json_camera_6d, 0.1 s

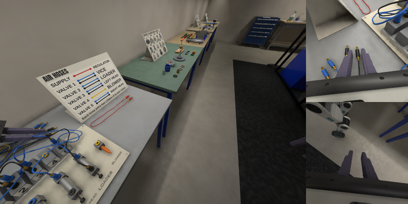R 458 144 310, -34 68 65, -2 -69 72, 27. L -572 164 523, 57 22 79, 59 56 -58, 27. Base. Head -1 44. Camera 514, 0 -72 -69
{"right": {"position": [0.458, 0.144, 0.310], "rotation": [-0.940, -0.234, -0.246, -0.016, -0.693, 0.721], "gripper": 0.027}, "left": {"position": [-0.572, 0.164, 0.523], "rotation": [0.568, -0.802, -0.185, 0.593, 0.555, -0.583], "gripper": 0.027}, "base": [0.000, 0.000, 0.000], "head": [-0.015, 0.763]}

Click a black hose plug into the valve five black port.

{"right": {"position": [0.458, 0.144, 0.310], "rotation": [-0.940, -0.234, -0.246, -0.016, -0.693, 0.721], "gripper": 0.027}, "left": {"position": [-0.568, 0.170, 0.534], "rotation": [0.569, -0.801, -0.186, 0.593, 0.556, -0.582], "gripper": 0.027}, "base": [0.000, 0.000, 0.000], "head": [-0.015, 0.763]}
